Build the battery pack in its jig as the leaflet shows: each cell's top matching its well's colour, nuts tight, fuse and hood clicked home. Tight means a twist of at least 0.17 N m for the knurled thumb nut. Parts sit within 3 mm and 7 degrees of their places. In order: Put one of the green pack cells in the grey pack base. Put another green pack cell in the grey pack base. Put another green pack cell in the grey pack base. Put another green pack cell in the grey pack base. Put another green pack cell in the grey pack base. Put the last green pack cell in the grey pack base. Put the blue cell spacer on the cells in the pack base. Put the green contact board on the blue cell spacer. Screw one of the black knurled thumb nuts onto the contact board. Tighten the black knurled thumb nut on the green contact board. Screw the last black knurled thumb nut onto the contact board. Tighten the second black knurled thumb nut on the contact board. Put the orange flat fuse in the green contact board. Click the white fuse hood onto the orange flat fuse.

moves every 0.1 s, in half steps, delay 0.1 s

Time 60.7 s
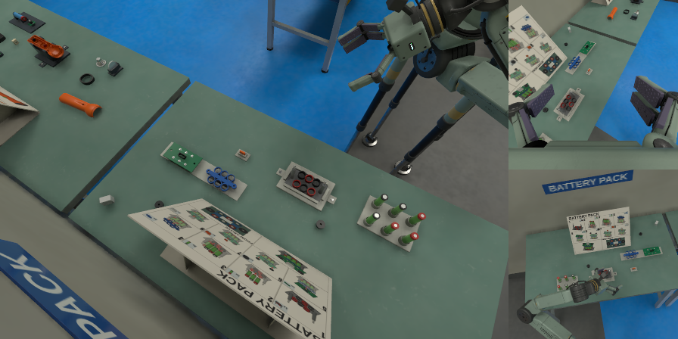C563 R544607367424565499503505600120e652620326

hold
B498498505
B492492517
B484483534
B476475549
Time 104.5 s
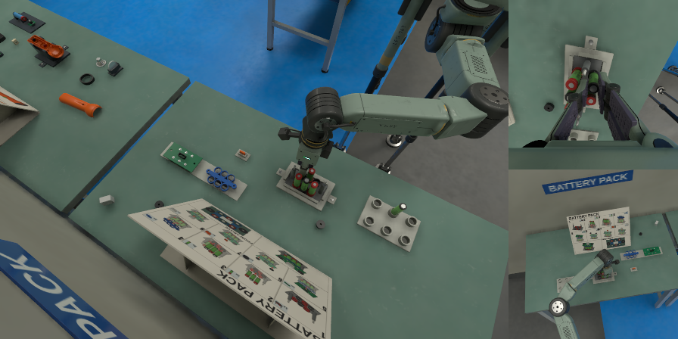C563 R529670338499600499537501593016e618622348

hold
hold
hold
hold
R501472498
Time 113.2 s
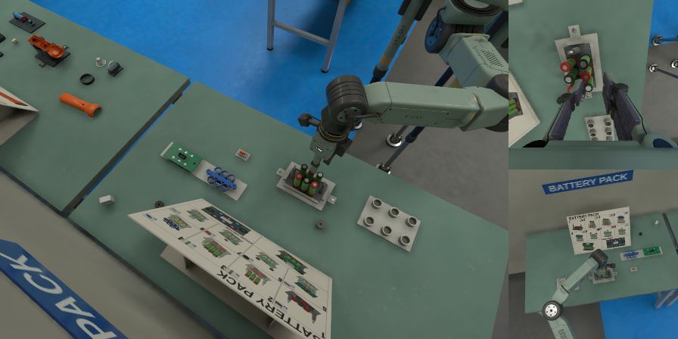C563 R536660339499600499565501576037e626615348

R461512599501488498500
R462514590503490499500
R471514574502492501500
R479510551502494501500
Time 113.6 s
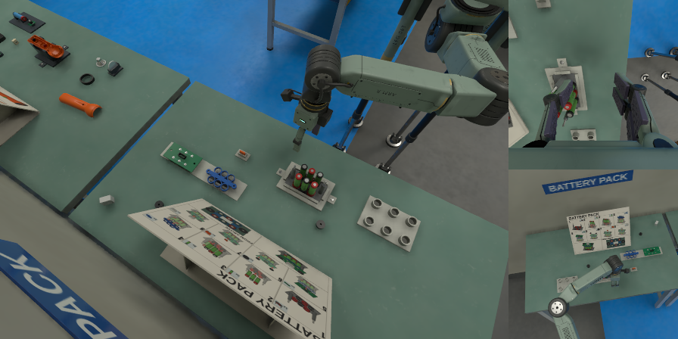C563 R528661359500600499558501581072e617614350

R490506525
R496502509
R500500500500500500500
hold
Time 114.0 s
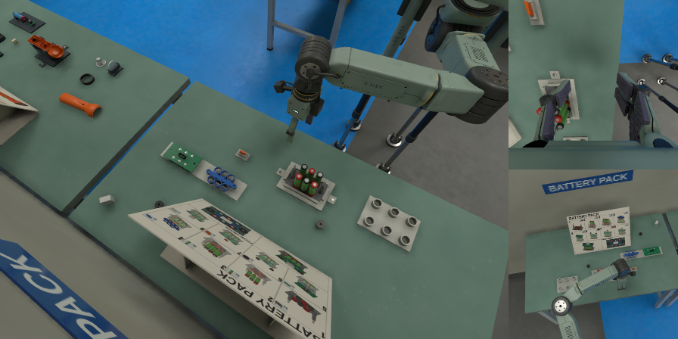C563 R525663366499600500556501583075e614614351

B501500500
B507498500
B517494500
B530490499
B541486499
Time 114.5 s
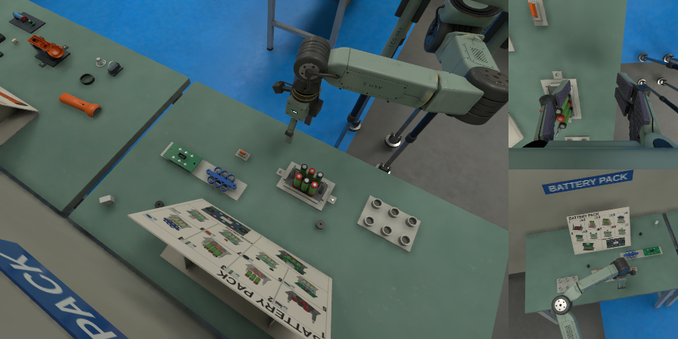C563 R523662364499600500556501583075e612614349

B551482499
B558480500
B562479499
B565478499
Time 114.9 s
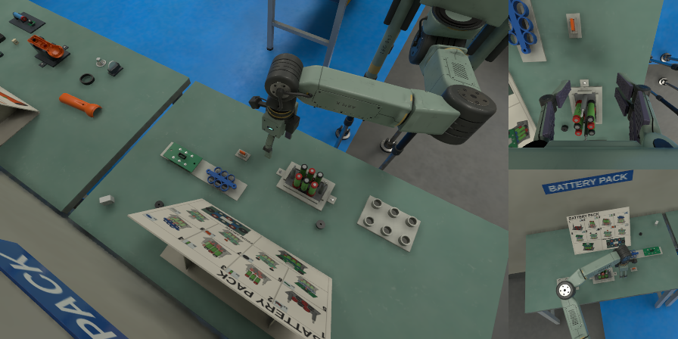C563 R507663351499600500556501583075e596614336

B562478499
B558479500
B551482500
R502498501 B544485500
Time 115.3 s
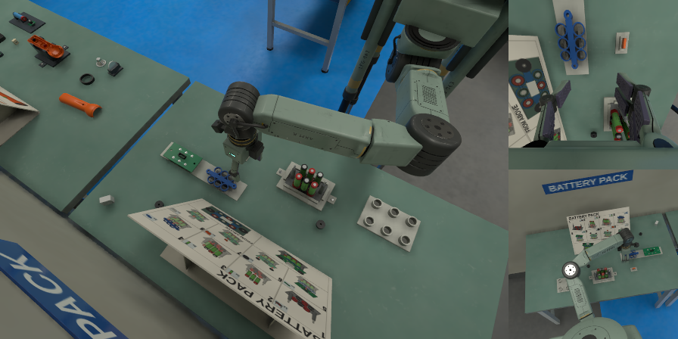C563 R485663334499600500557500582075e574614319

B532489499
B520493499
hold
hold
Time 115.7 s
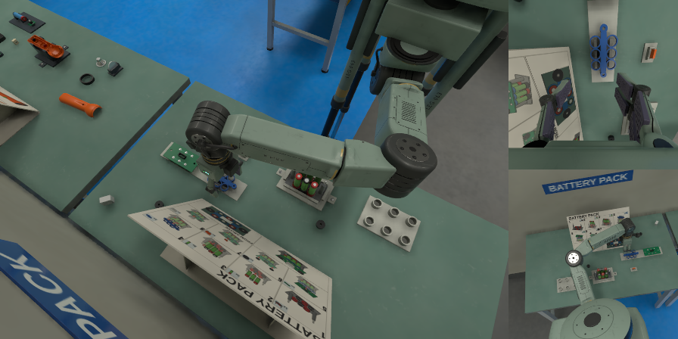C563 R473663325499600500557500582075e562614310

R501500503 B500500500
R494512515500498500500
R488526528500496500500
R484534540500494500500
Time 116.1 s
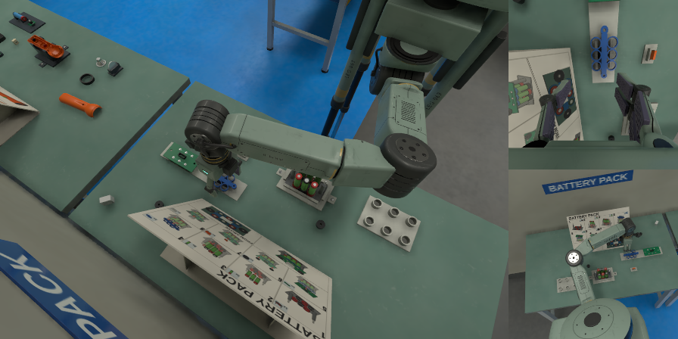C563 R473663326499600500556501583075e561614309

R484534545
R484530537500496500500
R490522525
R495510514500498500500
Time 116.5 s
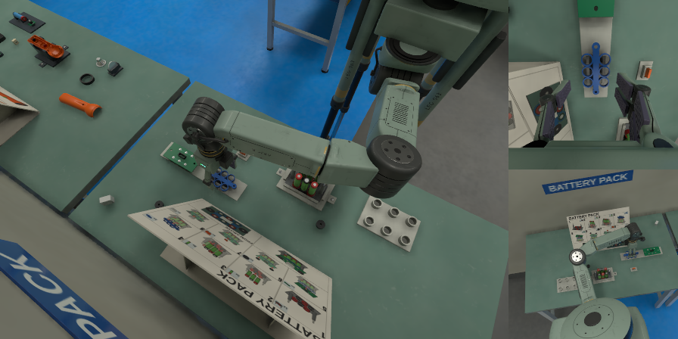C563 R469670334499600500553501585075e557616311

hold
hold
hold
R498524499
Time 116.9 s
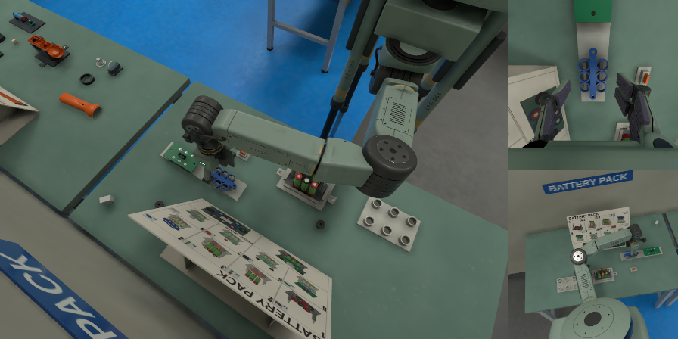C563 R469672336500600500553501585075e555617311

R496548499
R497556501501500498500
R498544499
R500526500
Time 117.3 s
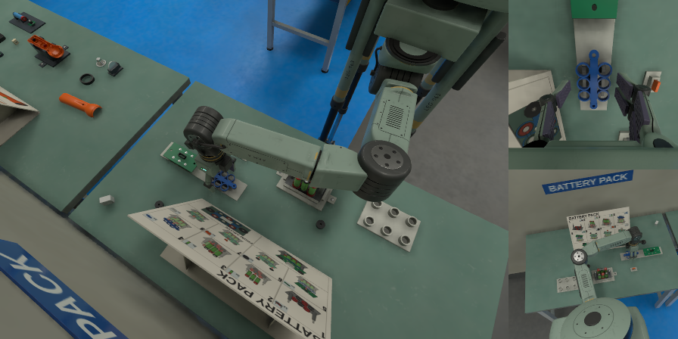C563 R468680336500600500553500585075e555620310

hold
hold
R500500500500500500460
R500500500500500500460
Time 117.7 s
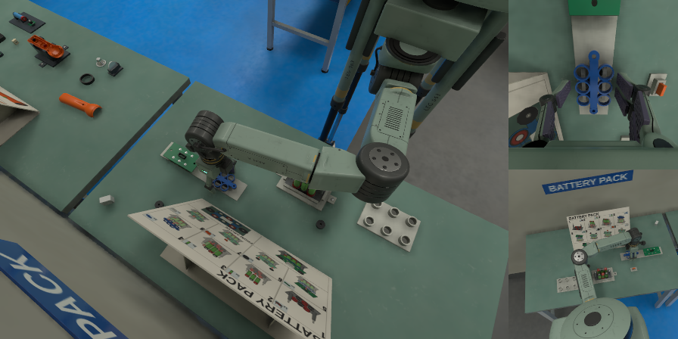C563 R468682336500600500553500585075e555622310

R500500500500500500460
R500500500500500500460
R500500500500500500460
R500500500500500500490
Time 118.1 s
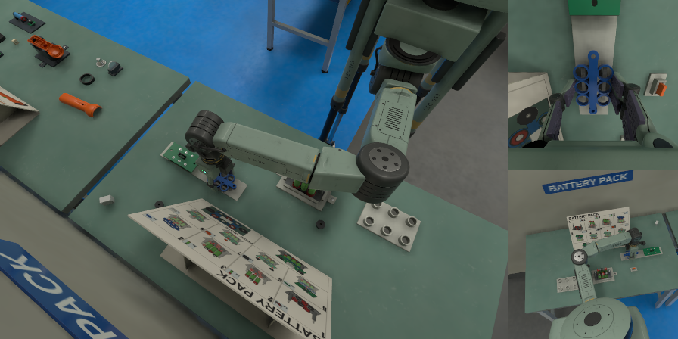C563 R468683336500600500553500585056e555622310

R500500500500500500490
R500500500500500500490
hold
hold
